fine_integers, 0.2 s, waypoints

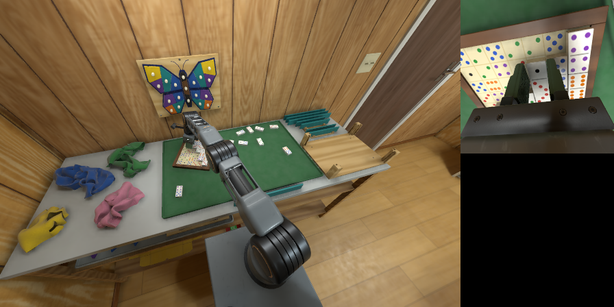R 701 190 50, 8 19 -98, 92 -39 0, 28. Base. Camera 15 144 689, 64 -19 -75, -28 -96 0
70116,18990,5018,-25092,-16687,-2578,2818,0,0,0

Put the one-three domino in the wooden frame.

70150,19005,5090,-25128,-16539,-2690,3937,4,0,-1
